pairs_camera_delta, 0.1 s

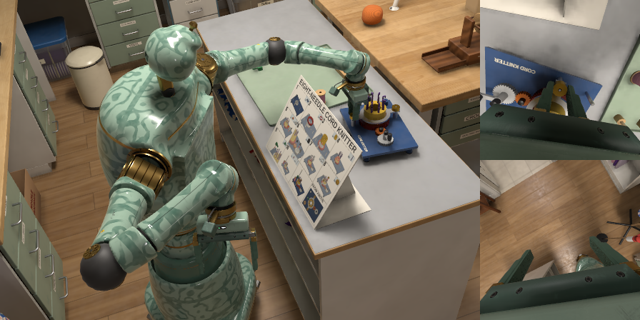R -27 239 1164, 11 95 31, -99 9 7, 110. L 397 -161 1801, 11 73 68, -25 -64 73, 25. Base. Camera 1241, -12 -73 -68

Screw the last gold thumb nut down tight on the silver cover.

R: position x=+0 y=+0 z=+0 | L: position x=+0 y=+1 z=+0 rotation rx=+0.1 ry=+0.7 rz=+0.7 grip=+10
